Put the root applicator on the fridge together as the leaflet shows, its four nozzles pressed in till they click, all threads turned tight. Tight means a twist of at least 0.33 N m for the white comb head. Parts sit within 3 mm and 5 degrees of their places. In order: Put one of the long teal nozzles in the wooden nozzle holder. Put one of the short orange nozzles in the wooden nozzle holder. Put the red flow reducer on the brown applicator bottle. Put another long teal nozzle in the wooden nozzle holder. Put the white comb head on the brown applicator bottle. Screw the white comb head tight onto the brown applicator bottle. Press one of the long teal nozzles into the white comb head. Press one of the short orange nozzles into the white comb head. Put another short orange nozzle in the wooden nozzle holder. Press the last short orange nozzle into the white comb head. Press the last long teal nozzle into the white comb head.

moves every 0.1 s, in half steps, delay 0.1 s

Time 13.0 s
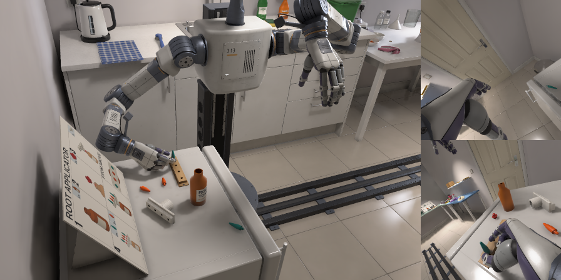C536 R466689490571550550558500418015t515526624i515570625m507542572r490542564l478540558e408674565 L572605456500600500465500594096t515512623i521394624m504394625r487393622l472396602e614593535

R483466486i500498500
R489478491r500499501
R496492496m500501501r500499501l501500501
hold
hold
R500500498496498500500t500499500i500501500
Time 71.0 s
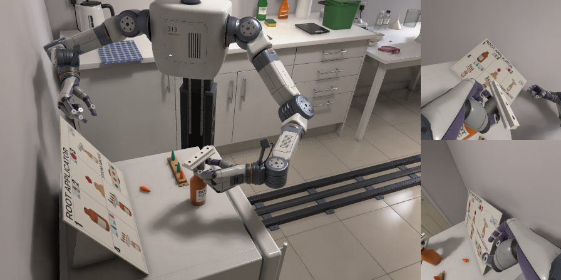C536 R407642478568566468456502410014t515526624i515568626m506543574r490540566l479539559e348633588 L495663444420511559560500580017t516475624i515430625m506455562r490457556l478458551e579653510

L500516500
L500516500
L500516500
L500514500
L500514500
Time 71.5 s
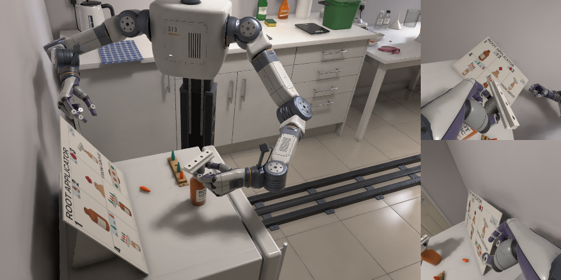C536 R407642478568566468456502410014t515526624i515568626m506543574r490540566l479539559e348633588 L495666444420511559560500580017t516475624i515430625m506455562r490457556l478458551e578654510

L500508500
hold
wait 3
Lt502479494i503524493
L500500500t499500500i500501500
Lt500502500i500498500
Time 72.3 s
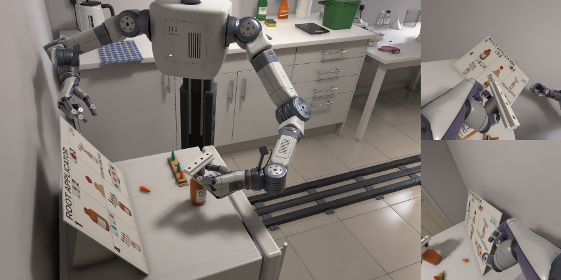C536 R407642479568566468456502410014t515526624i515568626m506543574r490540566l479539559e348633588 L495668444420511559560500580018t516476624i516430625m506455562r490457556l478458551e577654510

Lt500503500i500496500
Lt500512500i500490500m500501503r500501502l500501501
Lt499512500i499488500m500501506r500503503l501502505
L500498500t499507500i499494500r500502506l500501503
L502498500i499501500m500500506r500501504l501501506
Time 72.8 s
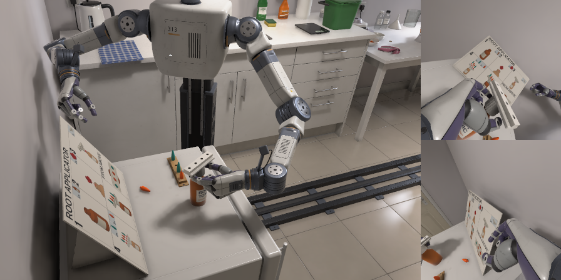C536 R407642478568566468456502410014t515526624i515568626m506543574r490540566l479539559e348633588 L495668444420511559560500580036t516488624i515417625m506456567r490459558l478460554e577654510

L508500495i500503500m500500505
L517502488t499499500m500501505r500500502l501501504
L528502479t500499500r500500502
L536500473r500500502
L537500470r500500502
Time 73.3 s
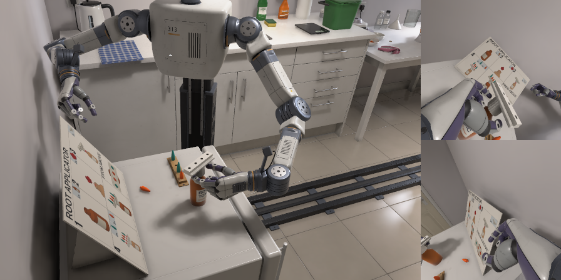C536 R407642478568566468456502410014t515526624i515568626m506543574r490540566l479539559e348633588 L499668441420511559560500580034t515487624i515420625m506457574r490460563l479461559e576653509

L536500473r500500502
L523500484r500500502
hold
L500500500
hold
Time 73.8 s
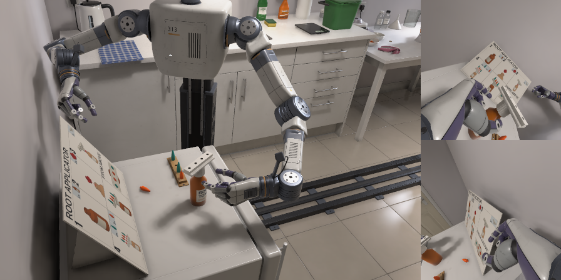C536 R407642478568566468456502410014t515526624i515568626m506543574r490540566l479539559e348633588 L505668437420511559560500580034t515487624i515420625m506457574r490460566l479461559e575651506

hold
Li500499500m500500501
Lt500506501i501492501m499499512r500501505l500501501
Lt500515501i503484501m498488533r499499525l501503515
Lt500521499i505479499m498460546r496474550l499491538
Lt500519498i505486499m499441536r497442548l495459546
Li503491498m500458517r499442528l491439528
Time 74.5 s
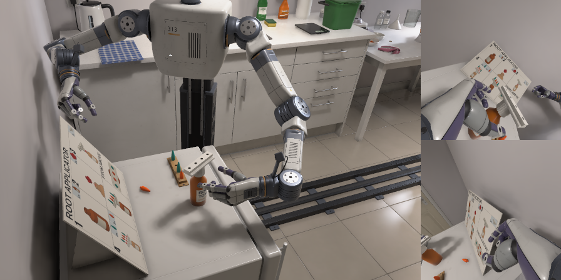C536 R407642478568566468456502410014t515526624i515568626m506543574r490540566l479539559e348633588 L505668437420511559560500580084t515508624i520398625m504421623r487436617l478451599e575651506

Lm500477502r501459505l494449505
Lm500489499r501482498l498473493
Lr500492498l500489495
R506500499 L500498502502498500500t500486501i500510501m500511500r500508499l501506503
R520498496500498502500 L500496504502494500500t500484501i500512501m500513500r500511500l500506503
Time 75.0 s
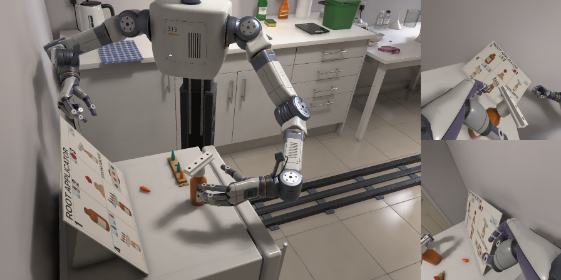C536 R407642478568566468456502410014t515526624i515568626m506543574r490540566l479539559e348633588 L505668437420510559559500580096t515509624i521397625m504397625r488396622l472399604e575652506

R541496490498496502500 L503492508500488500500t500490501i500512500m500512500r500512500l501508504
R571492483498494504500 L503490512500478498500t500496500i500504500r500505500l500504502e548504544
R595490479499490506500 L504494518500470498500t500496500m500501500r500504500e560506561
R610486476499490506500 L504506524500464500500t500491500i500502500m500501500e559512571
R616488475499490506500 L504520526500462500500t499500500l500499500
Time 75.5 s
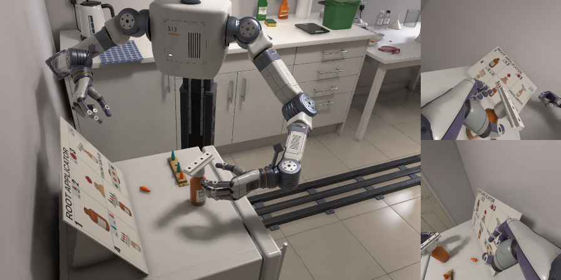C536 R425641474568568471461500408014t515526624i515568626m506543574r490540566l479539559e355645571 L505667440410511542543499590071t515494624i521408625m504409625r488408622l472409609e586653518

R618488475497488506500 L502530524500462500500t500502500
R618488475497488508500 L502536520500462498500t500504500
R616488475497488508500 L502540518500460500500
R616490475497484510500 L499540516500460500500
R612494476495480512500 L495540514500464500500
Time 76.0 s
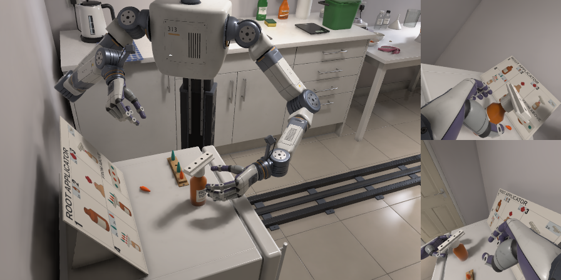C536 R454638468566572477472495404014t515526624i515568626m506543574r490540566l479539559e373653543 L505675444401512510510499599072t515496624i521410625m504409625r488409622l472408608e592659535

R608496476495474516500 L489536511500468498500
R606500474494470519500 L479528508500474498500
R604502474494466521500e560472426 L464518503500482500500
R604504476492466521500e560468432 L450510499500492500500
R594502477492466521500 L441504495
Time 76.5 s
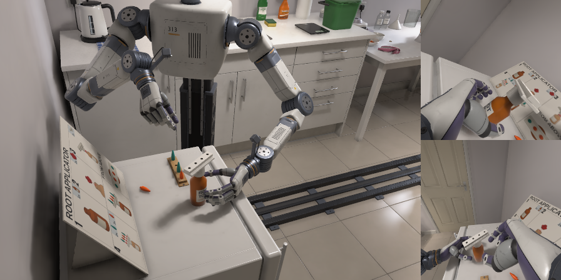C536 R480638463557581489499488401014t515526624i515568626m506543574r490540566l479539559e389648524 L499682445401513491491499600072t515496624i521410625m504409625r488409622l472408608e588665541

R579504483492466521500 L439500494
R555506487492466521500 L443500495
R530508493492466521500 L451498496
R512508495492466521500 L466500497
R502508498492466521500
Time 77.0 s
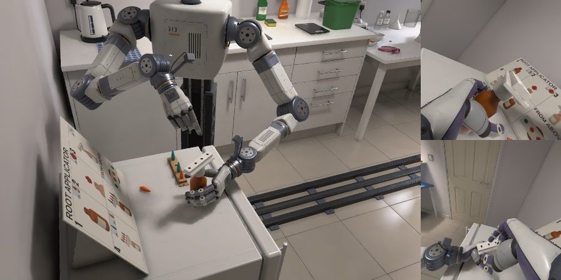C536 R492640460543590498530484406014t515526624i515568626m506543574r490540566l479539559e397640515 L486681443401513491491500600072t515496624i521410625m504409625r488409622l472408608e583666534

R502508498492464521500
R502508500494464523500 L502500500
R504510500494466523500
R504510500494466521500
R504510500492466521500
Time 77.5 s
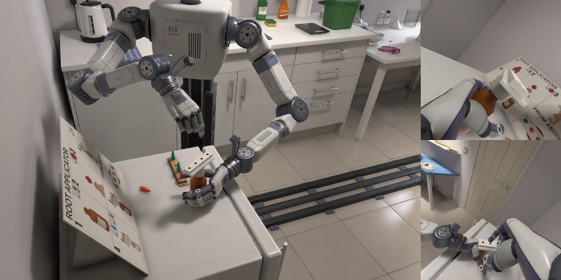C536 R492643460525597503559488421014t515526624i515568626m506543574r490540566l479539559e397633511 L485682443401513491491499600072t515496624i521410625m504409625r488409622l472408608e583666534

R504508500492466521500
R504510500492466523500
R502510500494466523500 L500500500
R502508502494468519500
R502508502495472516500
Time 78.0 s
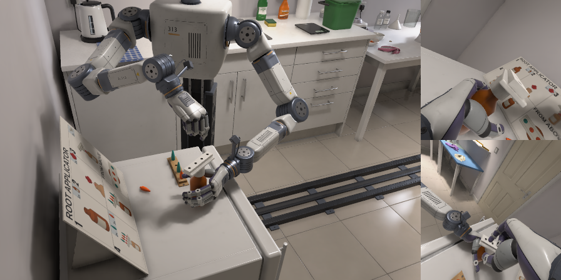C536 R492645460506600502581496442014t515526624i515568626m506543574r490540566l479539559e401627508 L485682443401513491491499600072t515496624i521410625m504409625r488409622l472408608e583666534

R502506500495480512500
R502502500
hold
hold
hold
Rt500499500i500501500
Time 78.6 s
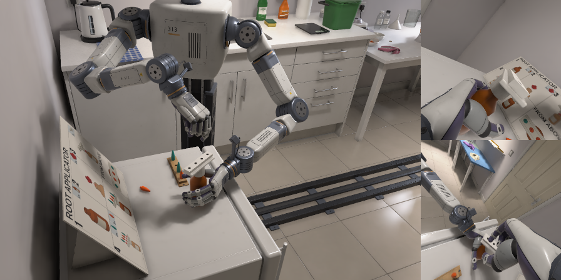C536 R492646460500600500586500450015t515526624i515568626m506543574r490540566l479539559e402625507 L485682443401513491491499600072t515496624i521410625m504409625r488409622l472408608e583666534

Rt500493502i500509502m500501508
Rt500480502i500522501m499507527
Rt500470500i503529499m498533545
Rt500470497i506525497m500557540
Ri505515498m501547523
Ri505508499m502529504
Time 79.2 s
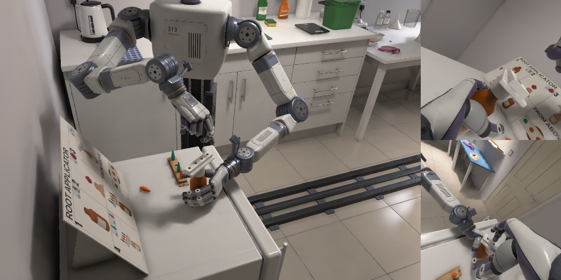C536 R492646460500600500586500449092t515491624i521603625m505593626r490540566l479539559e402625507 L485682443401513491491499600072t515496624i521410625m504409625r488409622l472408608e583666534

Rm501513499
hold
Rt500506501i501496501m500497500 Lt500497500i500504500m500504500r500503500l500504501
R500502500t500509501i500494501m500495500 Lt500495500i500505500m500505500r500505500l500508501
Rt500508501i500496500m500495500 Li501505500m500505500
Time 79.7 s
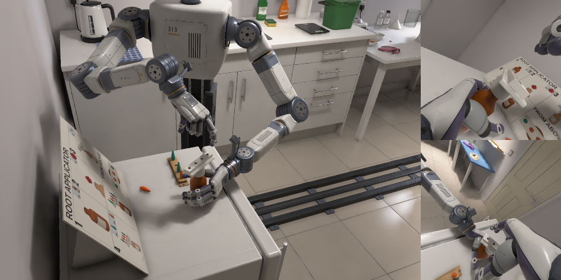C536 R492646460500600500586500449091t515494624i523599626m506601625r490540566l479539559e402625507 L485682443401513491491499600066t515494624i520413625m504413625r488412622l472412609e583666534

R500504500t500506500i500501499m500495500 Lt500496500i501505500m500505500r499505500l500505500
Rt500505500m500495500 Lt500496500i500505500m500505500r499505500l500505500
R500504500t500505500i501504498m500495500 Lt500496500i500505500m500505500r500505500l500505500
Rt500506500i501507498m500495500 Lt500496500i500505500m500505500r500505500l500505500
Rt500506500i501509498m500495500 Lt500496500i500505500m500505500r500505500l500505500
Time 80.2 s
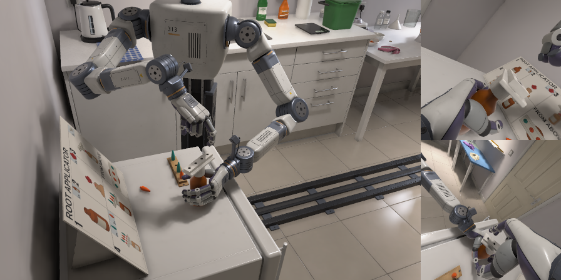C536 R492647460500600500586500449077t515503624i523596627m506594625r490540566l479539559e402626507 L485682443401513491491499600052t515488624i521421625m504420625r487419622l472421609e583666534

R500502500t500506500i500508498m500495500 Lt500496500i500505500m500505500r500505500l500505500
R500504500t500505500m500495500 Lt500496500i500505500m500505500r500505500l500505500
Rt500505500m500495500 Lt500496500i500505500m500505500r500505500l500505500
R500502500t500504500m500495500 Lt500496500i500505500m500505500r500505500l500505500
R500502500t500504500m500495500 Lt500495500i500505500m500505500r500505500l500505500
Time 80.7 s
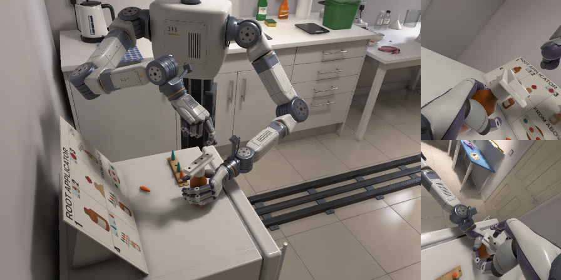C536 R492647460500600500586500449069t515511624i524604625m506586625r490540566l479539559e402626507 L485682443401513491491499600038t515482624i521429625m504428625r487427622l472429609e583666534

R500504500t500504500m500495500 Lt500495500i500505500m500505500r500505500l500505500
Rm500495500 Lt500495500i500505500m500505500r500505500l500505500
Rt500503500m500495500 Lt500501500i500505500m500505500r500505500l501500500
R500502500m500495500 Lt500501500i500505500m500505500r500505500
R500504500t500502500m500495500 Li500505500m500505500r500505500l500498500
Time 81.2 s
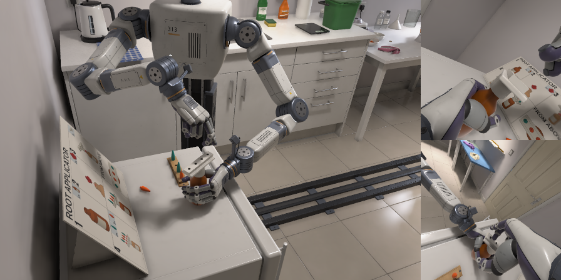C536 R492648460500600500586500449061t515515624i524604625m506578625r490540566l479539559e402627507 L485682443401513491491500600028t515479625i521437625m504436625r487435622l473432609e583666534

Rt500498500m500495500 Li500505500m500505500r500505500
R500504500t500497500m500495500 Li499500500m500505500r500505500
Rm500495500 Li500499500m500505500r500505500
R500504500m500495500 Lm500505500r500506500
Rt500499500m500495500 Lm500505500r500506500
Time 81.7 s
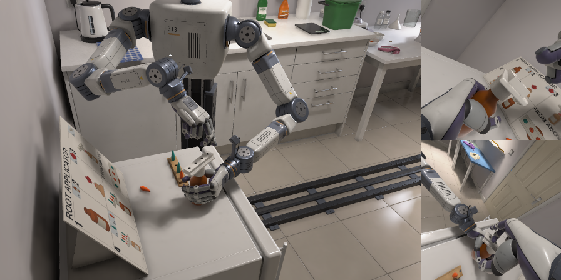C536 R493649460500600500586500449059t515513624i524604625m506570625r490540566l479539559e402627507 L485682443401513491491499600024t515480625i521438626m504444625r487443622l472431609e583666534

Rm500495500 Lm500505500r500506500
Rm500495500 L502500500498500502500t501485497i500507498m500502498r500502500l500501500
Rm500495500 Lt503468490i499515494m500505496r501503498l501502500
Rm500495500 L502500502498500504500t504457481i499522490m500508494l501503500
Rm500495500 L502500502t503464484r501508496
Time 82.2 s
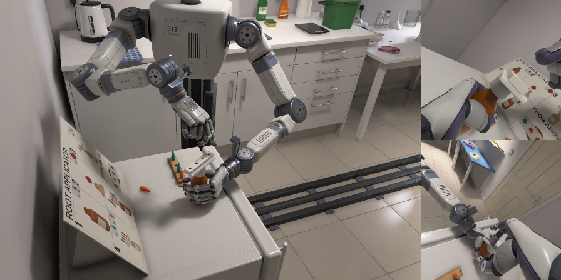C536 R492649460500600500586500449055t515512624i524604625m506562625r490540566l479539559e402627507 L486681443401511491491500600004t516468621i522445622m504452622r488448621l473432609e581668536

Rm500495500 L500504502t503469487i497516494l500504499
Rm500495500 L500506500i495512496m500501500
Rm500495500 L498506500
Rm500495500 Li500515494
Rm500495500
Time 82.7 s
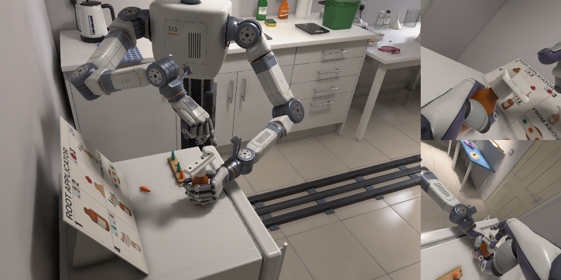C536 R492649460500600500586500449051t515512624i524604625m506554626r490540566l479539559e402627507 L486682443401511491491501600003t516468621i523446622m504456620r488450620l472434608e580669537

Rt500509499i500496501m500497498
Rt500502500i500498500m500498499 L500506500500500500500t503467486i496513495m501501499r501504499l501502500
Rt500505500i500497500m500499500 Lm501500500
Rt500503501i500501499
Rt500504500
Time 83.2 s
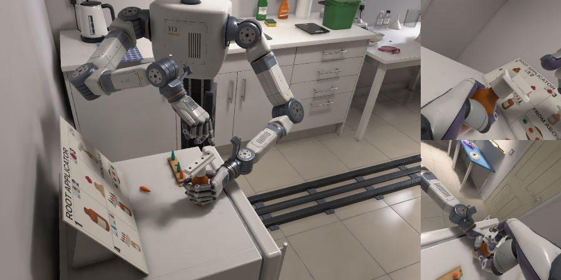C536 R492649460500600500586500449040t515518624i523596627m506551625r490540566l479539559e402627507 L486682443401511491491501600002t517468621i522446622m505456620r488450620l473434609e580669537

Rt500504500
Rt500505500i501504498
Ri501509498 Lt502468486i498513495m500501499r501505498
Rt500504500
Rt500504500
Rt500504500
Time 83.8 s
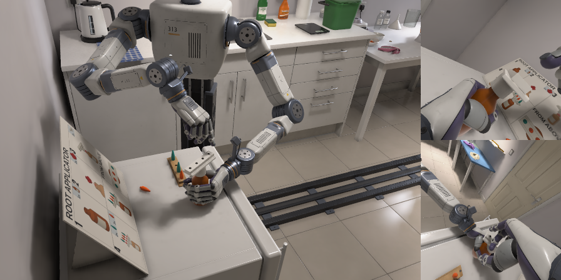C536 R492649460500600500586500449036t515525624i524601626m506551625r490540566l479539559e402627507 L486682443401511491491501600002t517468621i522446622m505456619r488450620l473434609e580669537

R500502498t500504500 Lt501469487
R500504500t500504500 L500506502500500502500
R502508500t500504500
R502510502 L502506504498500504500t501469488i498513496m500502499l502502500
R502510502t500503500 L500508504498500504500
